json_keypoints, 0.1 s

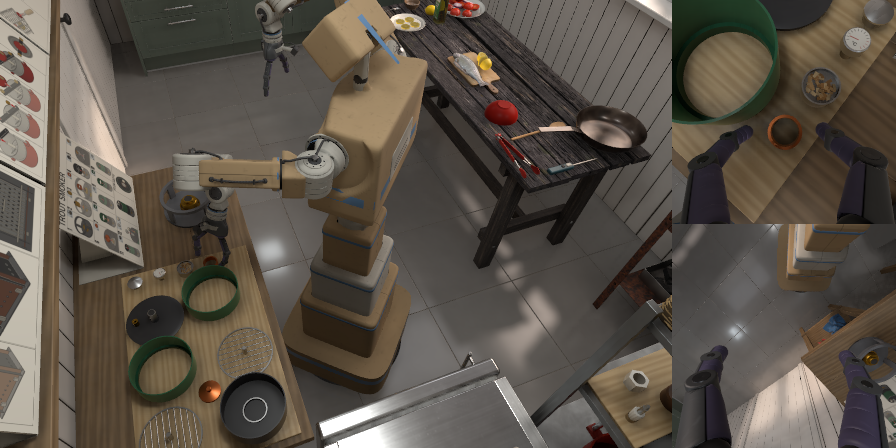R 371 -175 1237, 0 0 -100, 0 100 0, 126, tips 0 -74 146, 0 74 147. L 344 378 946, 6 46 -89, 99 -12 0, 73, tips 0 45 146, 0 -44 147. Base. Camera -332 1029 2148, 24 -60 -77, -92 -39 2
{"right": {"points": [370.9, -174.2, 1356.6, 370.6, -247.7, 1236.9, 370.7, -101.6, 1236.3], "thumb": [0.0, -74.4, 146.1], "index": [0.0, 73.6, 146.7]}, "left": {"points": [337.1, 323.0, 1052.2, 390.5, 372.0, 945.7, 297.8, 383.3, 945.5], "thumb": [0.0, 45.5, 145.8], "index": [0.0, -44.5, 146.6]}, "base": [0.0, 0.0, 0.000]}

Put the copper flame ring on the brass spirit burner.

{"right": {"points": [370.8, -174.1, 1356.7, 370.5, -247.6, 1236.9, 370.5, -101.5, 1236.4]}, "left": {"points": [337.1, 322.8, 1047.5, 388.1, 372.0, 941.0, 300.2, 382.8, 940.7], "thumb": [0.0, 39.4, 145.8], "index": [0.0, -38.6, 146.6]}, "base": [-0.1, 0.0, 0.000]}
